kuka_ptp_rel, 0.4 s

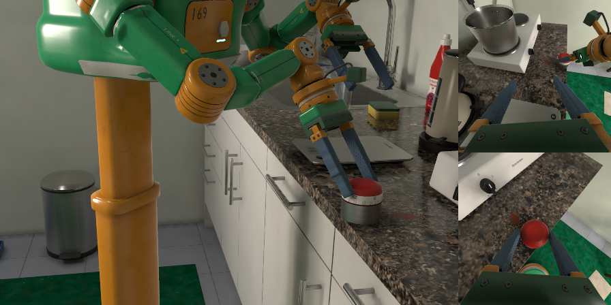R joints 51 2 -76 94 -166 102 84, 418 7 57, 58 -11 -80, -16 -99 1, 61. L joints -25 47 43 142 -100 75 -6, 343 221 178, 66 -41 -63, -49 -87 4, 80. Torso joints 892. Camera 704 -775 365, -54 79 -31, 82 57 1

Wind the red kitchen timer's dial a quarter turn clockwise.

R: PTP_REL {A1 1.01, A2 -0.12, A3 -0.84, A4 0.93, A5 -0.02, A6 1.29, A7 0.75}
R: GRIP(50.8)
L: PTP_REL {A1 -0.21, A2 -0.24, A3 0.32, A4 0.30, A5 0.08, A6 0.12, A7 -0.03}
